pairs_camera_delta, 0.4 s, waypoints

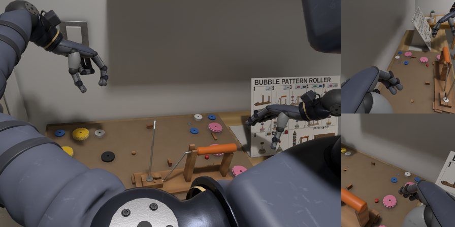R 284 62 799, -51 79 34, -41 -57 71, 96, tips 15 -12 123, 21 106 124, 4 106 125, -13 107 122, -28 104 102. L -215 -81 702, 24 93 30, -65 38 -66, 46, tips 15 -16 124, 24 -77 125, 6 -77 125, -10 -40 66, -22 -39 60. Base. Camera 670, 11 -81 -58

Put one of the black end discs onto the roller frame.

R: position x=+11 y=+4 z=-2 rotation rx=-0.1 ry=+0.9 rz=+0.6 | L: position x=+12 y=-3 z=+7 rotation rx=-0.2 ry=+0.9 rz=+0.6 grip=+1 index index_x=+0 index_y=+0 index_z=+0 middle middle_x=+0 middle_y=+0 middle_z=+0 ring ring_x=+0 ring_y=+0 ring_z=+0 little little_x=+0 little_y=+0 little_z=+0 | base forward=+2 left=+0 turn_left=+0.4
